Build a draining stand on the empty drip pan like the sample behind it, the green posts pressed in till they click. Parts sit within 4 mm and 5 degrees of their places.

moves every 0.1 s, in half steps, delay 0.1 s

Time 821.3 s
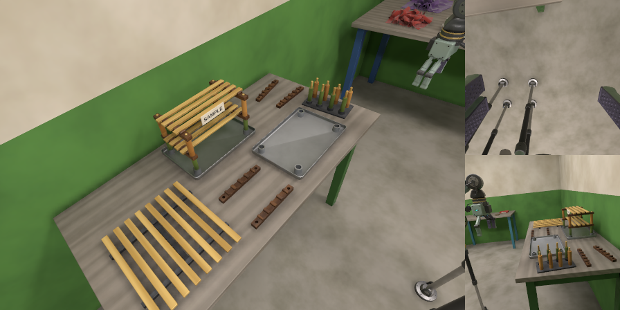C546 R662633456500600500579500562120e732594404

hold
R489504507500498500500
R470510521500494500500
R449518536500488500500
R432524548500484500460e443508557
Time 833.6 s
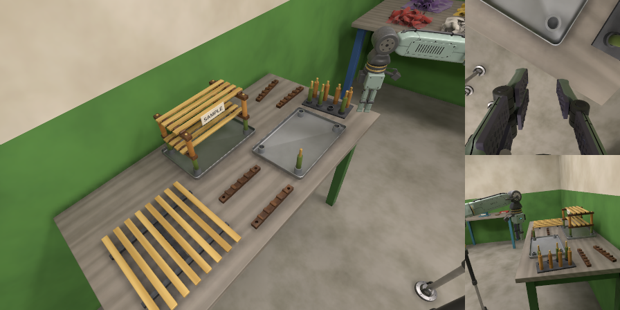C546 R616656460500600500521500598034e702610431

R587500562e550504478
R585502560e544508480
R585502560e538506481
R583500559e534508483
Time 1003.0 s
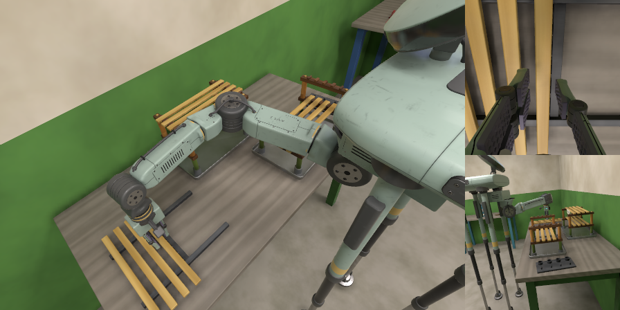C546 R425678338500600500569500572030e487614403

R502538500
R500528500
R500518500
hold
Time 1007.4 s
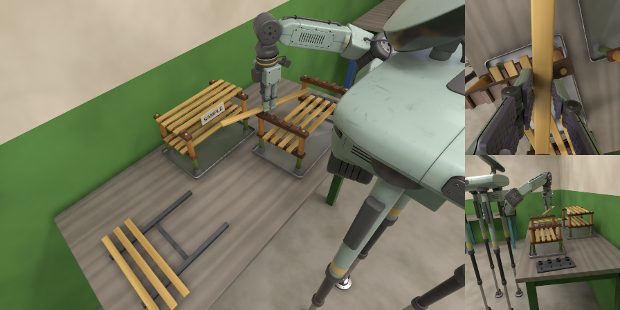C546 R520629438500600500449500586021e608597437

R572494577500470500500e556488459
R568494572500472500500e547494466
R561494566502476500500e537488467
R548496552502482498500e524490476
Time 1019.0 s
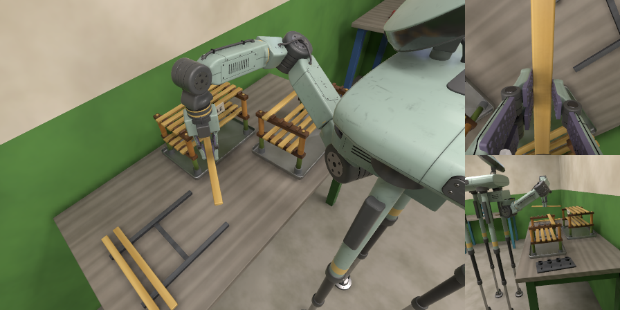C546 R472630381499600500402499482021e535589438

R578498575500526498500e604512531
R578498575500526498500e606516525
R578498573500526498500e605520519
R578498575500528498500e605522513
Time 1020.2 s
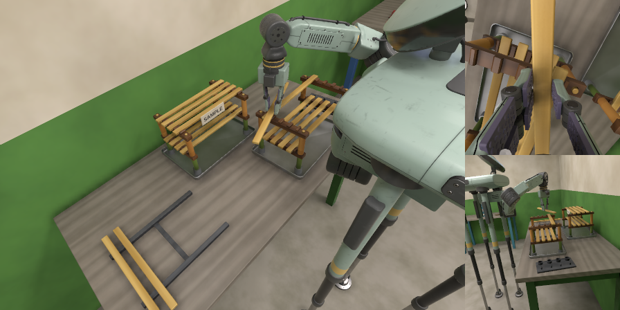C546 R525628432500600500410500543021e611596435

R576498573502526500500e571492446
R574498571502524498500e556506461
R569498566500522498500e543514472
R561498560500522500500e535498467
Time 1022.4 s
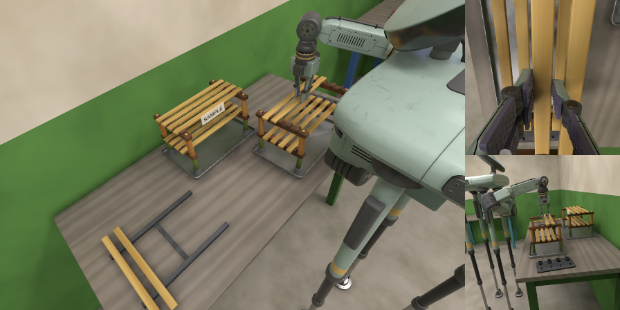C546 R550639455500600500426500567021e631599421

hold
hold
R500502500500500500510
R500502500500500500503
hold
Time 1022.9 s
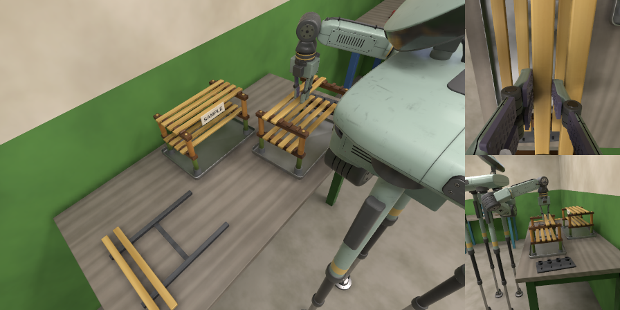C546 R550639455500600500426500567022e631599421

hold
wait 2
R500478500
R496456496500498500506
R474454476500492500500e480470504
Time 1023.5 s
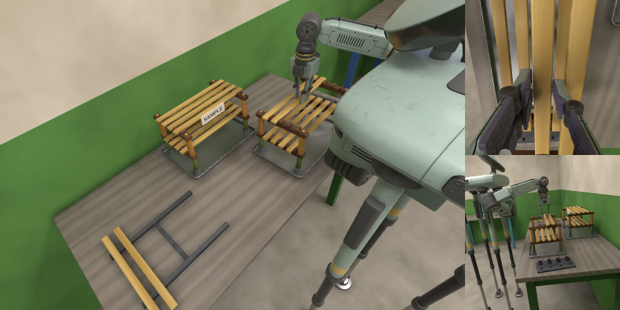C546 R550637455500600500426500567024e630599421

R450466453498484500500e469466513
R433484436498480500500e462474523
R426496429500478500500e455478528
R424506427500476500500e451482532
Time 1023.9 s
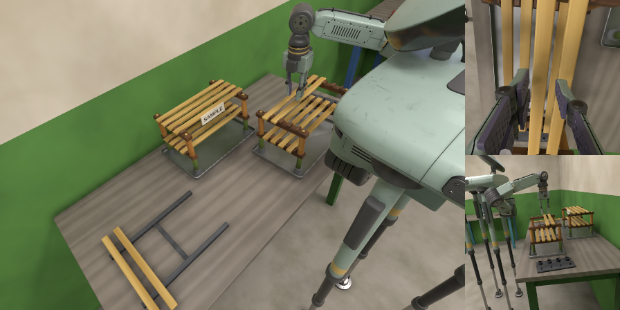C546 R540630446500600500419500559030e624593423

R424508427500474500500e443480533
R422510427498474500500e437480535
R422512427498476502500e426500548
R424516425498476502500e415514555
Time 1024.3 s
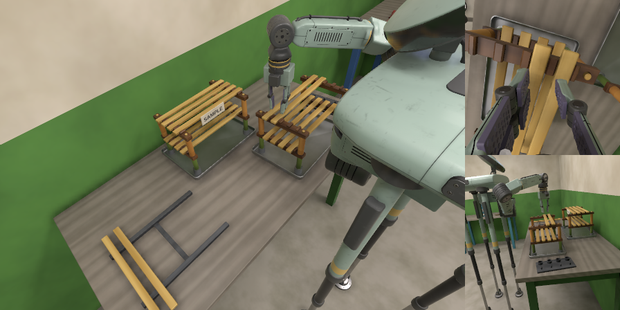C546 R523631430501600500410501543030e612588430

R426518429500476502500e410508546
R426520429500476502500e398518547
R424522427500476500500e390512539
R424528429498476500500e391504525
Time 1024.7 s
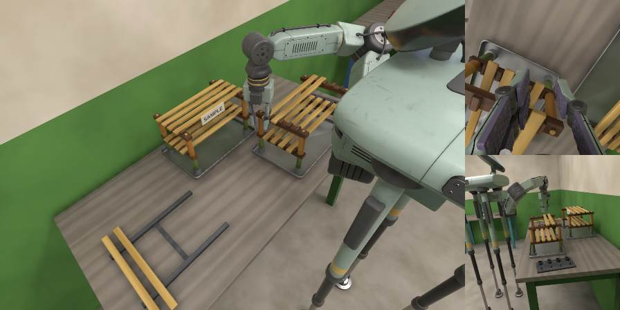C546 R505636412500600501403500523030e584590443

R428528431498478502500e387524524
R426530431500476502500e382526518
R426534431500476502500e387512502
R428532431500478502500e395502489
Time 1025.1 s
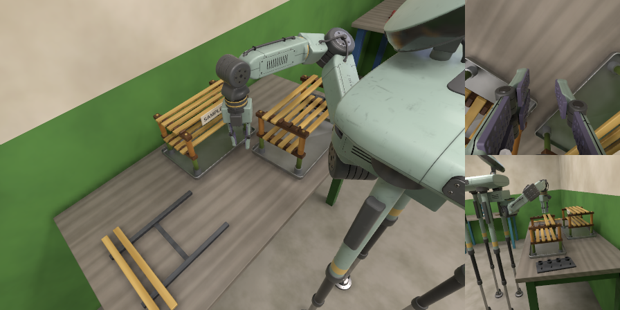C546 R490641398501600500400501507030e565593446

R430530432500478502500e399502483
R428532431500476502500
R426534431500476502500e387538478
R424534431498476502500e390546472
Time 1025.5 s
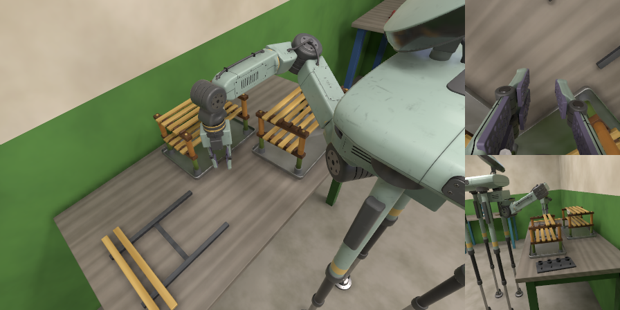C546 R472649381501600501401501487030e535597441

R426534433498478502500
R428532431500478502500
R428532431500476502500e414516446
R428532433500476502500e421516443
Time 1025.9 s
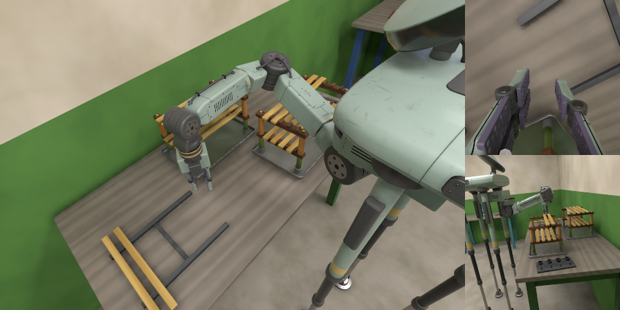C546 R458656367501600500404501472030e518602434

R428532433500478502500e425520439
R426532433500478502500e429522436
R426532433500476502500e434526432
R426532433500476502500e440524429
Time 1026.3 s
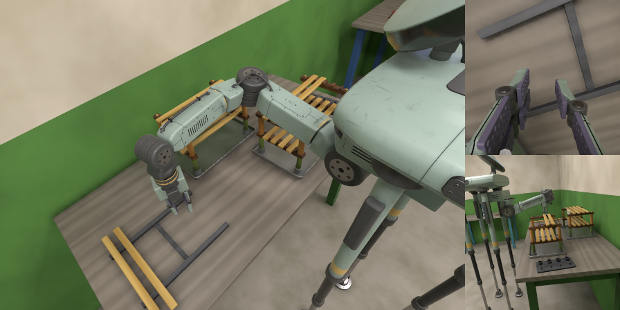C546 R440664350501600500411501454030e497608416

R426534433500478502500e443522421
R424532433500478502500e447526417
R425530435500476502500e455530418
R431530440498478502500e461528418
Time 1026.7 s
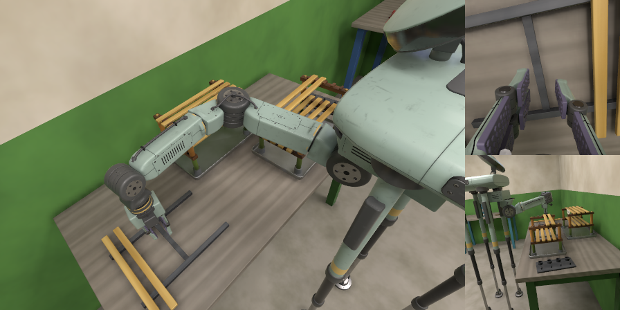C546 R424671335501600501421501439030e484614397

R440528449500482504500e470520425
R451522460500486504500e479514438
R462514471500490502500
R477506488500494502500
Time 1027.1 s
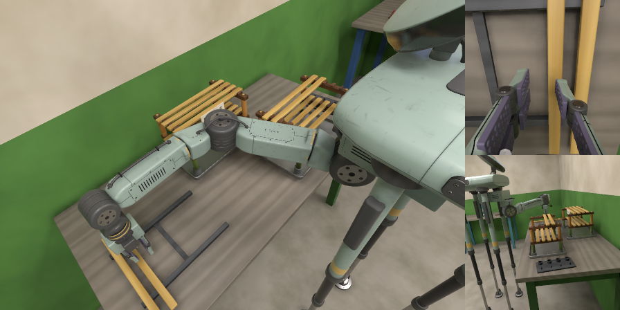C546 R414676324501600500429501429030e480617385

hold
hold
hold
R500518500
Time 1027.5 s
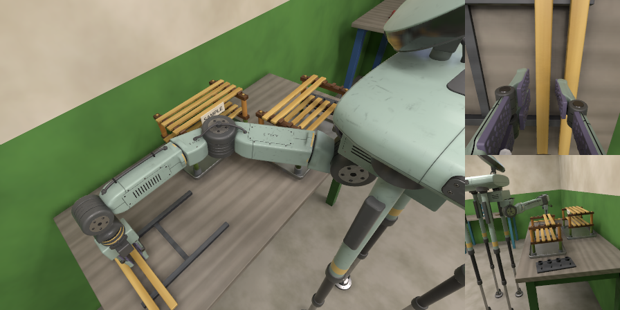C546 R411677322500600501431501428030e479618381

R498536500
R498542502
R500538502
R502528500
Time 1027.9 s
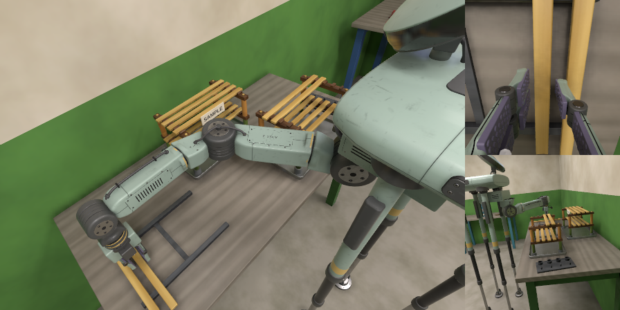C546 R410684322500600500431500428030e479622382

R500518500
hold
hold
R500500500500500500470
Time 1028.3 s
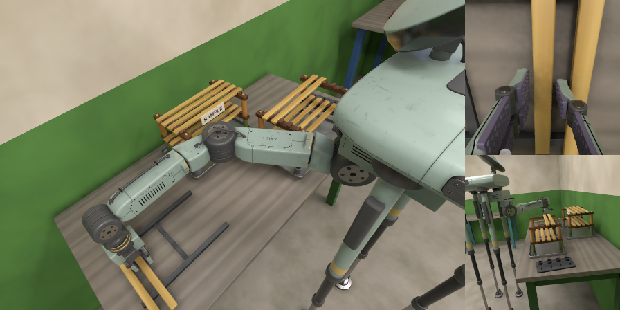C546 R411688323500600500431500428030e479624382

hold
R500500500
hold
hold
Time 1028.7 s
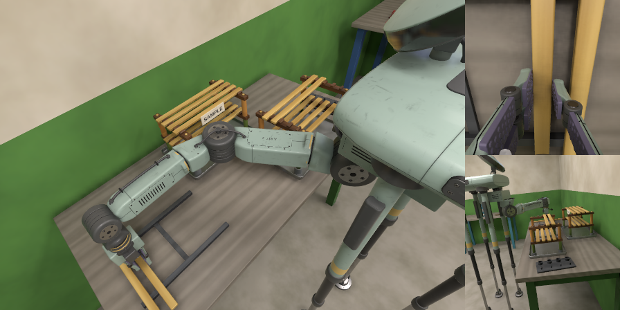C546 R411688322500600500431500428022e479624382

hold
hold
hold
hold
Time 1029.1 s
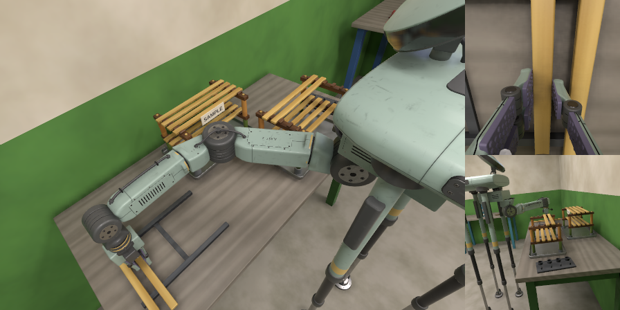C546 R411688323500600500431500428021e479624382

hold
R500478500e502482500
R502454502e504468502
R515436517500506500500
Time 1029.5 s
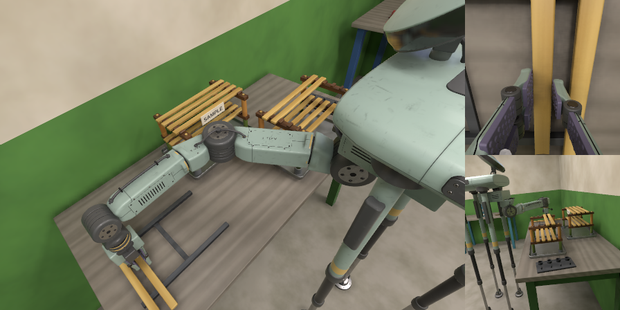C546 R410686323500600500431500428021e479622382

R529428533498510500500
R542428548498514500500
R551430557500518498500e532456571
R557432561500520498500e536456571
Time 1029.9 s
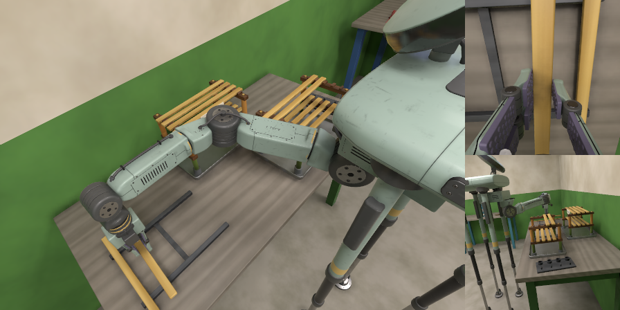C546 R416671329499600500426499433021e482614391

R557436561500518498500e540458568
R557436561500518498500
R559434561500520498500
R559436559500520498500e551464557
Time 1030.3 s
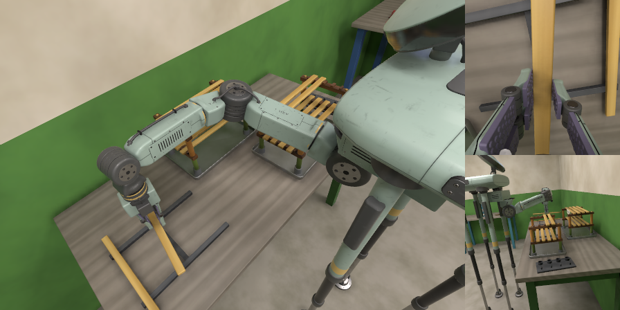C546 R430655344499600500416499445021e494603411

R561434564500520498500e557460555
R563436564500520498500e560464553
R563440564500520498500e562468552
R565450564500522498500e566472550
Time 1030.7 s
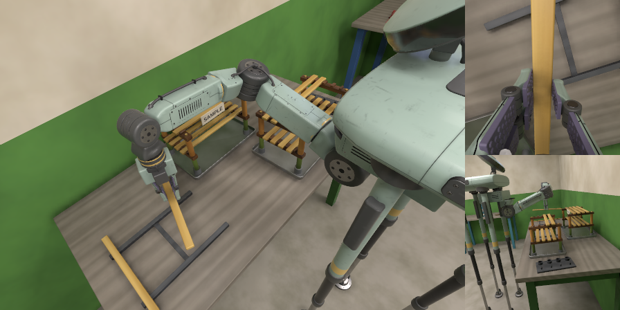C546 R442642356499600500410499457021e504597420

R570456568500522496500e574476551
R572464571500522498500e580482551
R574472571500524498500e586490552
R576482571500524498500e590496548
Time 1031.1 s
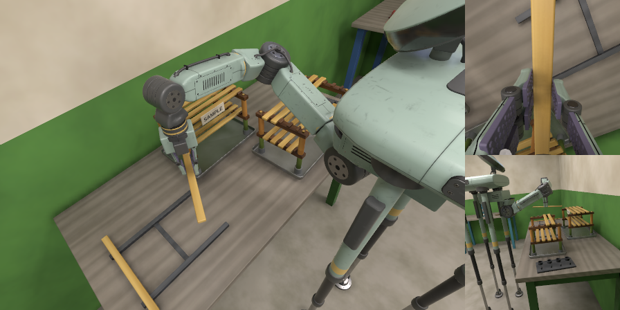C546 R459632372499600500403499474021e526591435

R578490571500524498500e593502544
R580494571500526498500e599506543
R580496571498526498500e599510537
R580498571498524498500e602516531
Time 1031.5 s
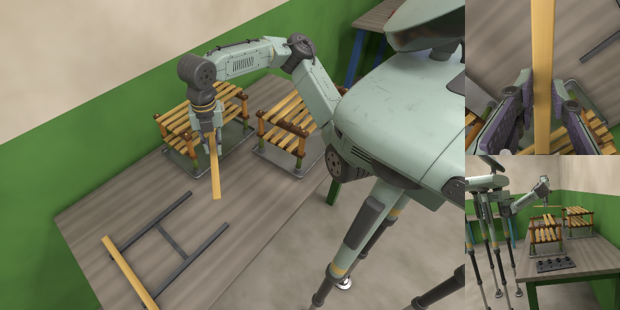C546 R474630386499600500400499491021e542592442

R580498569500524498500e604516523
R580498569500524498500e605516515
R580496567500524498500e606518509
R582496567500526498500e619506496
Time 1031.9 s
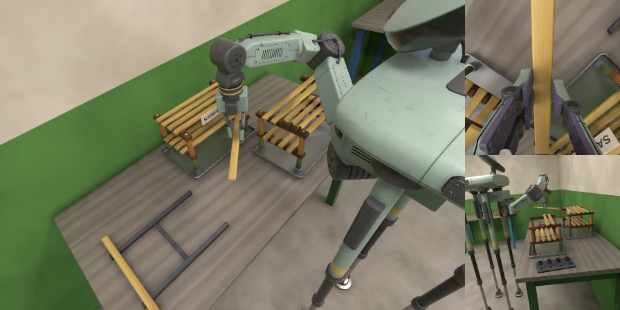C546 R494629403500600500401500511021e571596448

R582498567500524498500e624494481
R584498568500524500500e623502475
R583498563500524500500e616496462
R583498563500524498500e608498457
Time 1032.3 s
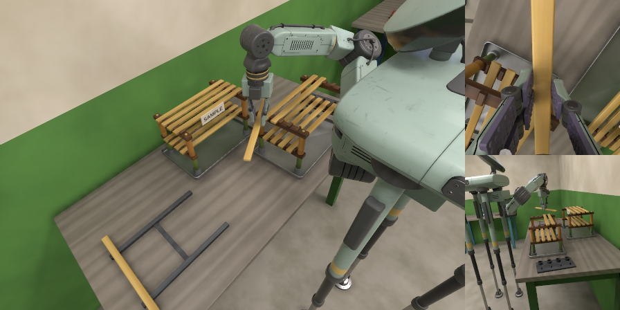C546 R510629416499600500404499527021e591597444

R585496566500526498500e603494447
R583496563500524500500e593494442
R585496562500524500500e585504443
R585498560502524498500e576494436
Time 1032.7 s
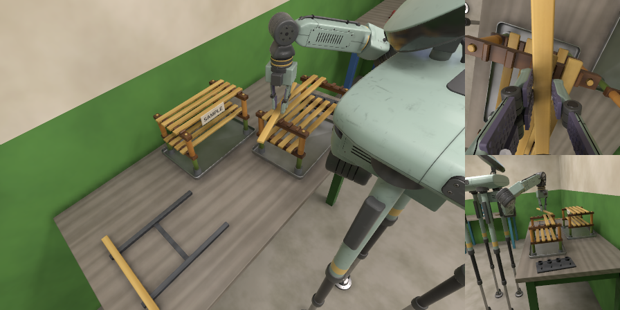C546 R531628431499600499412500547021e619597430

R585498562502524498500e568494436
R580496555500522498500e553504450
R570498548500520500500e542500453
R557500539500516500500e532484453
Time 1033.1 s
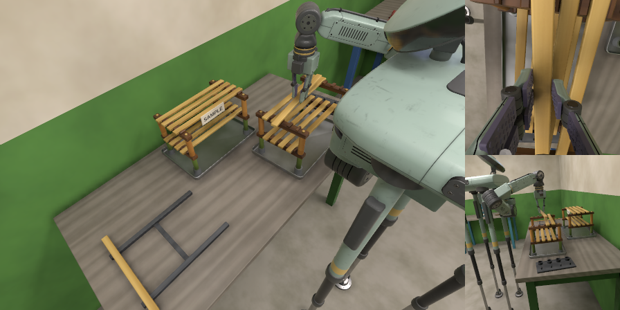C546 R549628444500600499421500561021e632596417

R542498528502512498500e519484466
R521498516
R506500505
hold
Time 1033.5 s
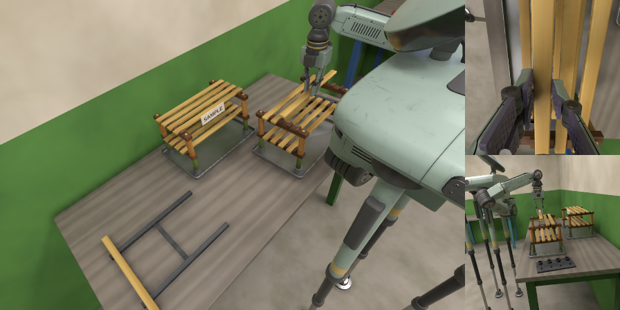C546 R557628449500600500426500567021e635595413

hold
hold
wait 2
R498516500
R498534500
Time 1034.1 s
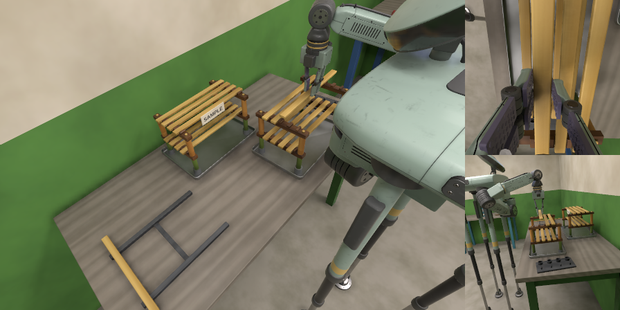C546 R557628449500600500426500567021e635595413

R500536500
R500530500e506512499
R500524500e504504496
R500520500
